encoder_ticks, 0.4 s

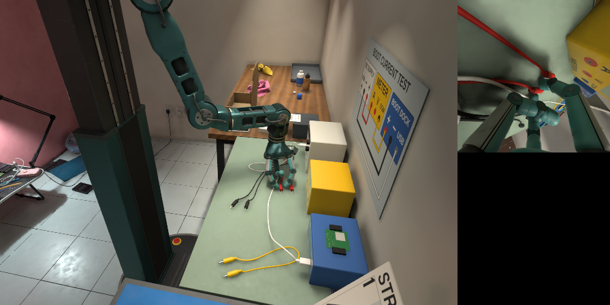R joints -30 11 76 0 -87 100, 425 89 9, 22 -61 -76, 26 -72 65, 27, tips 0 29 107, 16 9 152, -16 9 152. Torso joints 772. Base. Camera 447 -690 629, -22 81 -54, 97 25 -2
1710,2172,2916,2045,1056,3183,27,0,29,107,16,9,152,-16,9,152,772,0,0,2048

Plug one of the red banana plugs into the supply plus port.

1710,2173,2915,2045,1057,3183,4,0,29,107,-3,-2,142,2,-2,142,772,0,0,2048
